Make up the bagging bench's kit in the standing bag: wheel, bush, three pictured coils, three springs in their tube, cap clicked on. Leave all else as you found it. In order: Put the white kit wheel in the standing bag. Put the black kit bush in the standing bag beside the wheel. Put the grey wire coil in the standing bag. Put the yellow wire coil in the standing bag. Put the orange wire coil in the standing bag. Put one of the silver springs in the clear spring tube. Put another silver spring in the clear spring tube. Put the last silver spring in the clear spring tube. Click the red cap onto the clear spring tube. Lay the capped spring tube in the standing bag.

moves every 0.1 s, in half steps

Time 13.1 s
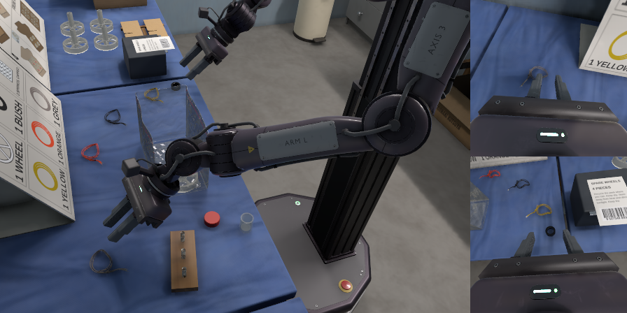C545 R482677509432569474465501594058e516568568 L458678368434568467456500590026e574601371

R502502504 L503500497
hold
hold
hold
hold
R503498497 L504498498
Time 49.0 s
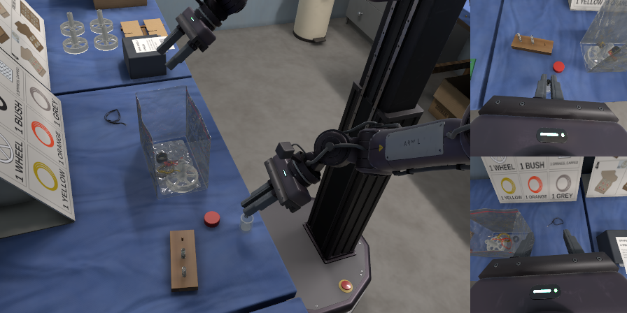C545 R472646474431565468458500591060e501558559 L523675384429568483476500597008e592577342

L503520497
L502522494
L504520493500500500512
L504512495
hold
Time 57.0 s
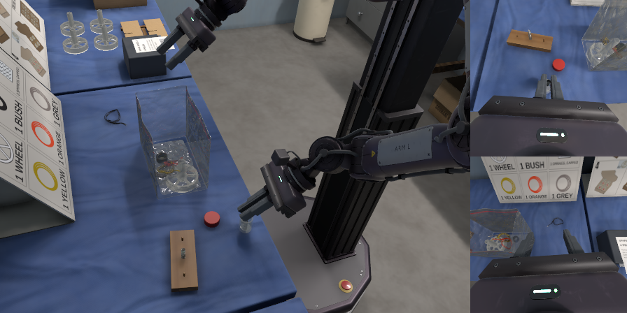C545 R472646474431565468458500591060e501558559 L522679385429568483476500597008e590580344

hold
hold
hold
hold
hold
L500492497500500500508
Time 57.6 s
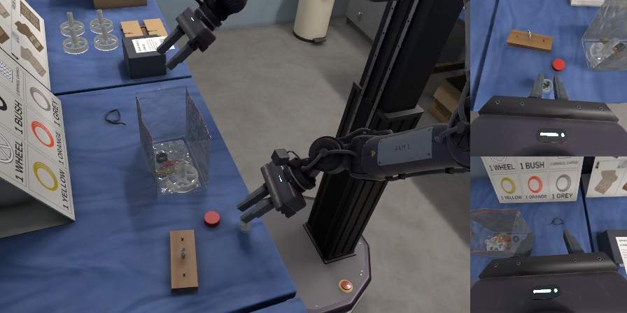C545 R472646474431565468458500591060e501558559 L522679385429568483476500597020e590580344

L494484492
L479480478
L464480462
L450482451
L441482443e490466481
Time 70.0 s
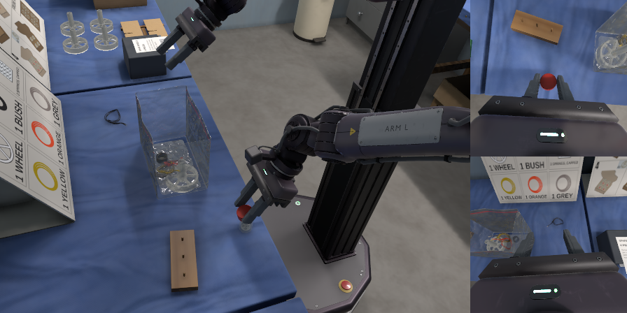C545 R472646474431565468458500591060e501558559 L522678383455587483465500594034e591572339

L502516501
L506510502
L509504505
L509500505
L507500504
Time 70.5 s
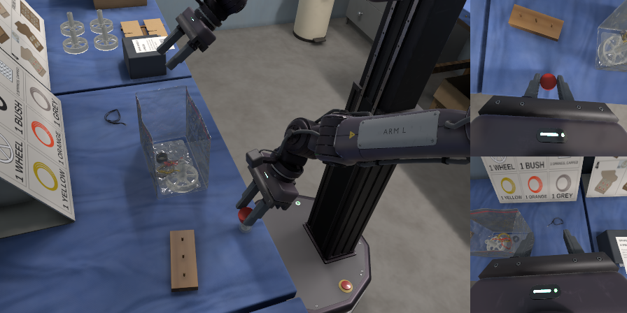C545 R472646474431565468458500591060e501558559 L523679384455588483465500594034e591573339

L507502504496502507500
L507502504493502518500
L507502504491500524500
L507502501491500524500
L507504501492500522500
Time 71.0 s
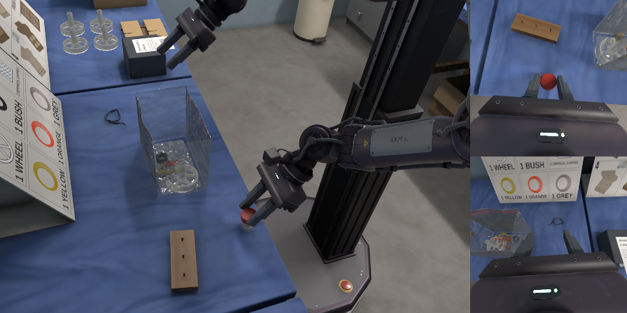C545 R472646474431565468458500591060e501558559 L524680385441578478466500594034e590577342

L503504500493498521500
L503502500495498512500
L502500501498500506500
hold
L502498501500500500500
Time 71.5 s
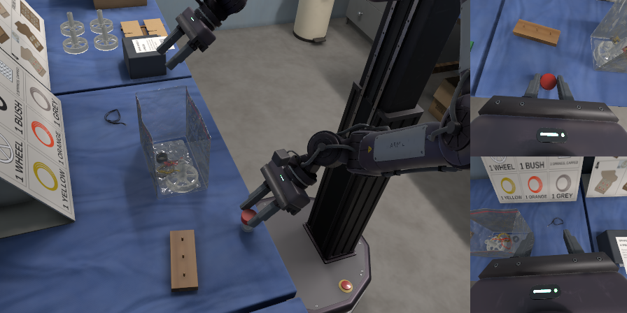C545 R472646474431565468458500591060e501558559 L525681385435572476466500594034e589582345

hold
hold
L503504500
L503508500
L502512501
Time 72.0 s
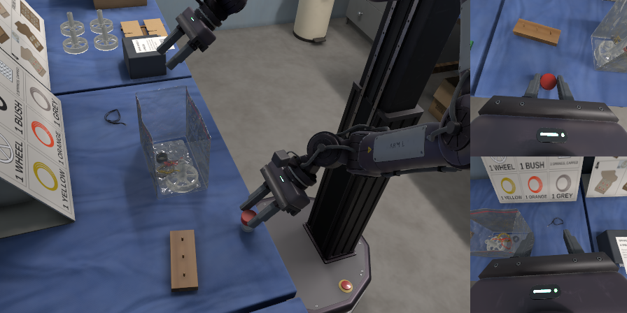C545 R472646474431565468458500591060e501558559 L525682385435572476465500594034e588582345

L502516501
L503520500
L503524500
L503526500
hold
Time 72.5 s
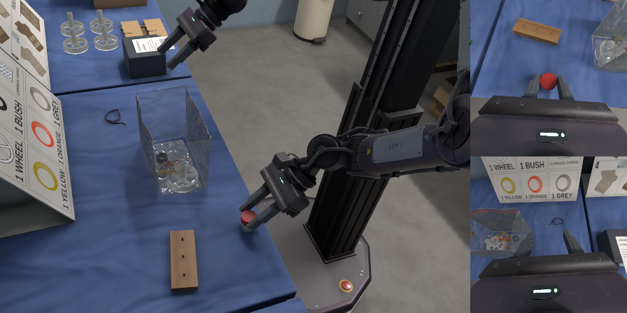C545 R472646474431565468458500591060e501558559 L524683385434571475465500594034e588583346

L504510501
L504498501e495492493
L504484501
L503470500
L503456500
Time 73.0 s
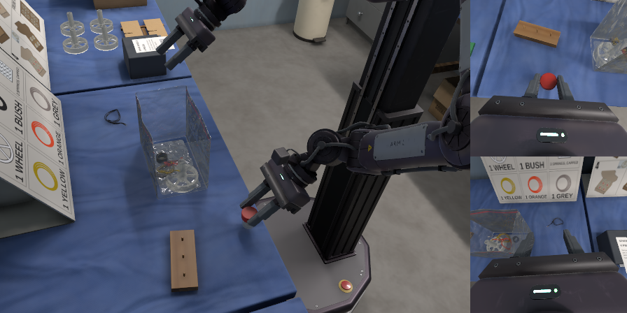C545 R472646474431565468458500591060e501558559 L524680385435572476465500594034e588581344

L503446503
L502448501
L500460500
L500476500
hold
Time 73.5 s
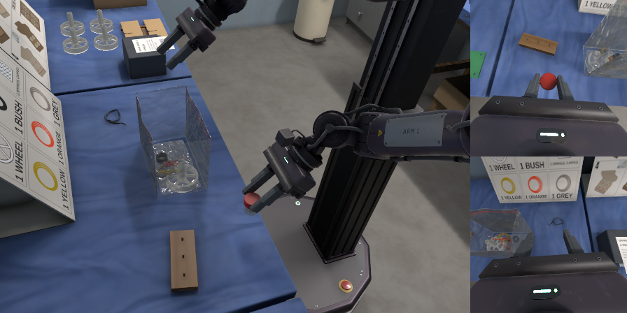C545 R472646474431565468458500591060e501558559 L525668385435572476465500594034e591575341

hold
hold
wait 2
L497484503501500498500
L490466510503500497500
L471450523505502494500
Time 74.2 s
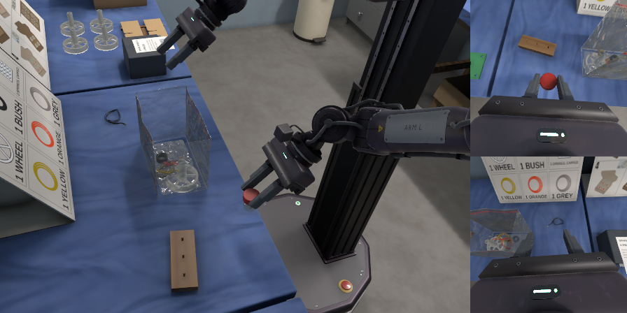C545 R472646474431565468458500591060e501558559 L524666385436573477465499594034e591573340

L457444537509504489500
L453446539509504489500
L458450535510504490500
L463454532510504490500
L467454530508504491500
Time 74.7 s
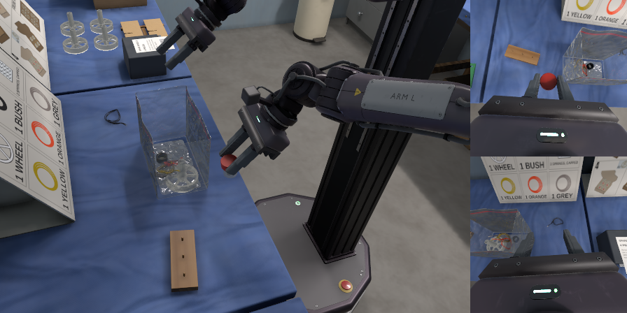C545 R472646474431565468458500591060e501558559 L511651395442580486468494595034e591568337

L470456530506504489500
L469456529506504489500
L464462535508504491500
L457466542509504489500
L452472551509504486500
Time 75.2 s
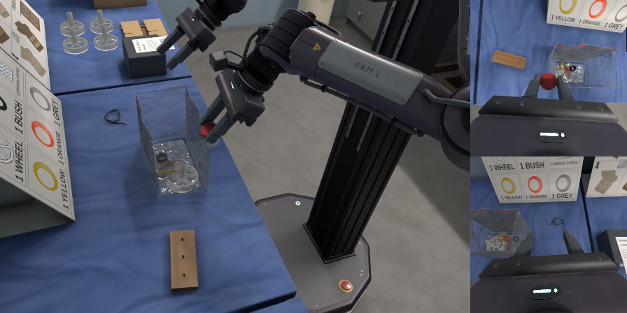C545 R472646474431565468458500591060e501558559 L501640403448585493471490595034e582579344

L443484562509504486500
L437494573510506485500e397526565
L435498576513508485500e391490553
L435496576513508485500e390460542
L435490573511508486500e393444541
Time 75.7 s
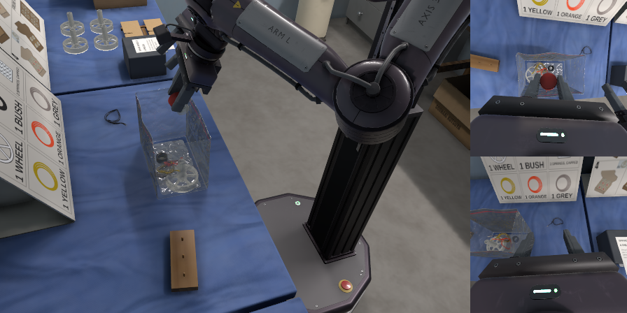C545 R472646474431565468458500591060e501558559 L484638422460592505474484595034e553582360

L441490565510508488500e407440540
L454502550509506489500e437460539
L469522534506504492500e468488533
L486554517
L499578504
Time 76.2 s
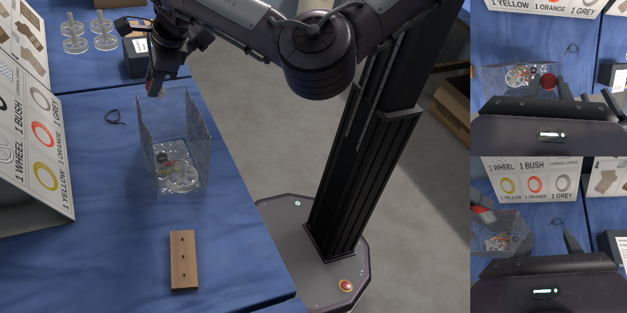C545 R472646474431565468458500591060e501558559 L470643437471595513477480595034e538575370

L504592498e523540513
L504600498
L504602498
L504598498
L504588498
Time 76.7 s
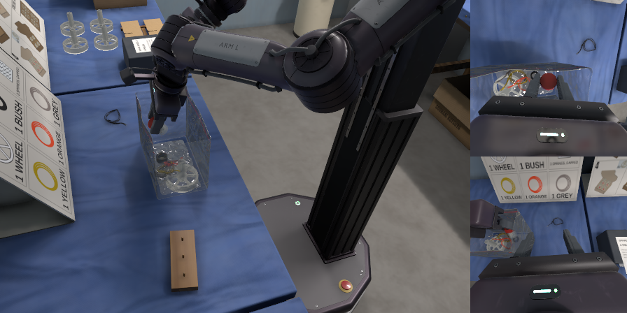C545 R472646474431565468458500591060e501558559 L470667437471595513477479595034e543584375

L506574499502500501518
L505552497
L505530497
hold
L503500500
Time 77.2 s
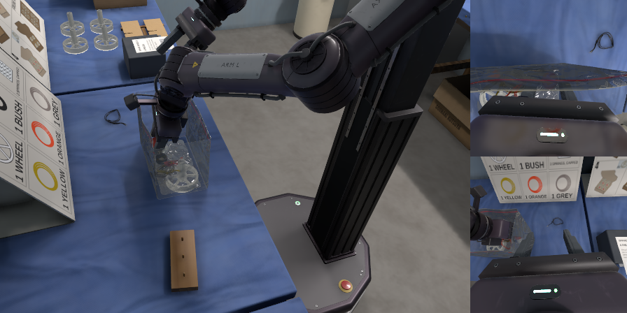C545 R472646474431565468458500591060e501558559 L470682437470594514477479595049e543587379

hold
hold
hold
hold
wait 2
L503500497
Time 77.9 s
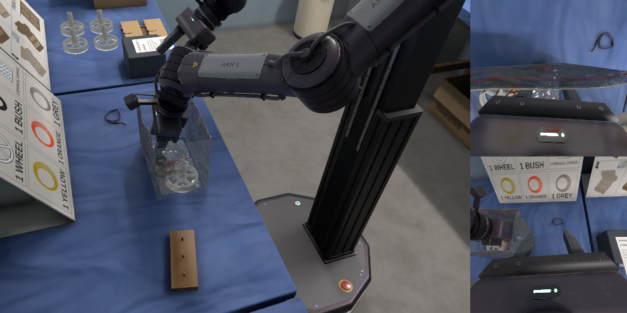C545 R472646474431565468458500591060e501558559 L470682437470594514477479595052e543587379

hold
hold
L504498498
hold
hold
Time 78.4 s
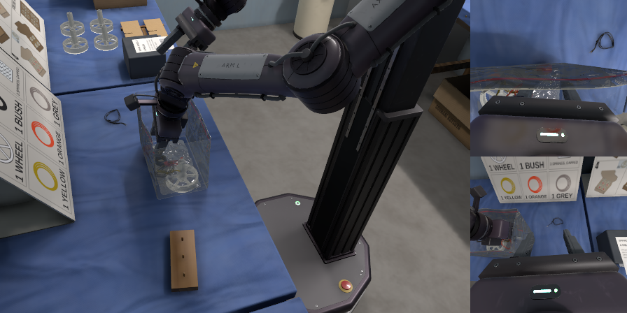C545 R472646474431565468458500591060e501558559 L470682436470594514477479595052e544587379

L503484500
L503466500
L501438498
L501414498
L501402498
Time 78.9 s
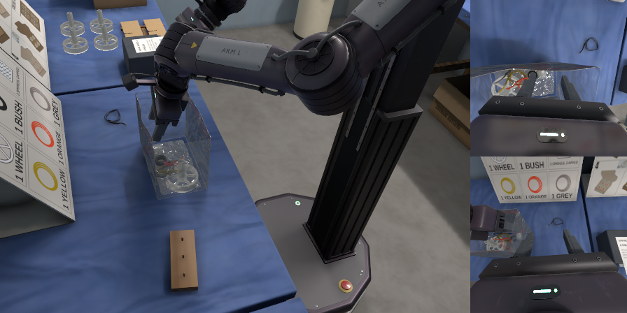C545 R472646474431565468458500591060e501558559 L470670436470594514477479595052e543584374

L503400500498500499508
L503400500
L504408498500500500500
L513432485496500505500
L523458469494498511500
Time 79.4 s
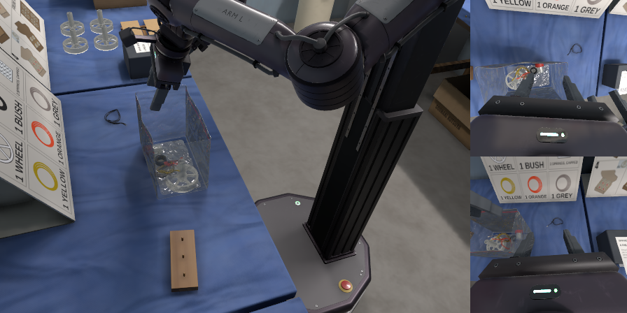C545 R472646474431565468458500591060e501558559 L471645435469594512478480595060e541578369

L536482447489496517500
L551496426485494524500
L560496418481492529500
L560488418481494529500
L556488427483496527500
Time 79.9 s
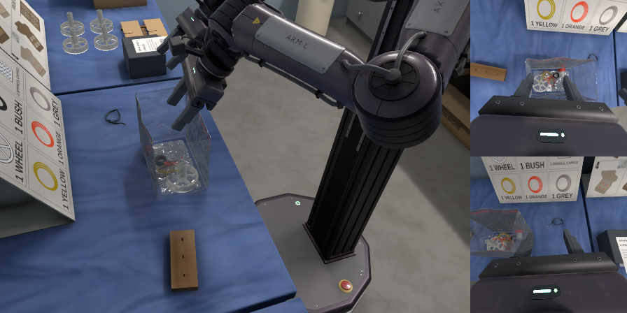C545 R472646474431565468458500591060e501558559 L485641414446584496476489596060e559575350

L548490436485496524500
L543492442486496520500
L538494448488498518500
L534494456490498518500
L532492459492498516500
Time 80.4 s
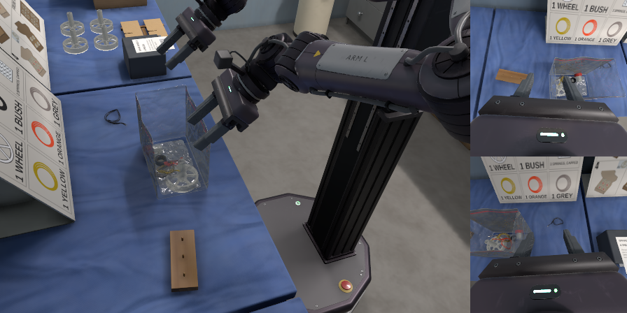C545 R472646474431565468458500591060e501558559 L496640400432572485475496597060e571560337

L532492459490498515500
L529494462491498514500e473468501
L523498469494498511500e481492505
L514500486e489502504
L505498497497500503500e495504503
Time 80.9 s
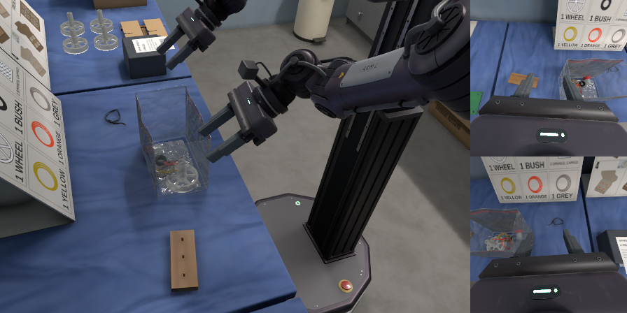C545 R472646474431565468458500591060e501558559 L501639392426564480474500597060e566552337

Le499502502
hold
hold
hold
hold
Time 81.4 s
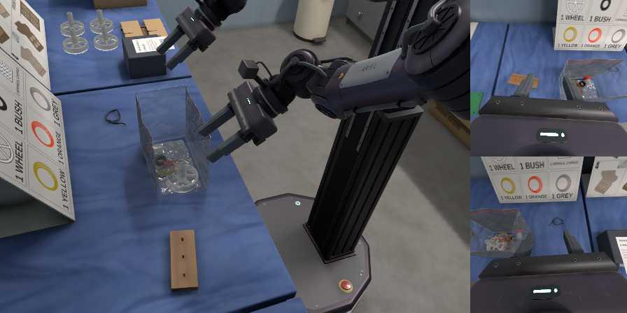C545 R472646474431565468458500591060e501558559 L501639392426564480474500597060e565553337

hold
hold
hold
hold
hold
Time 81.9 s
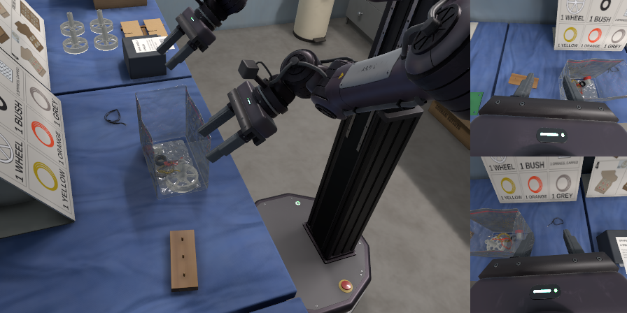C545 R472646474431565468458500591060e501558559 L501638392426564480474500597060e565553337

done
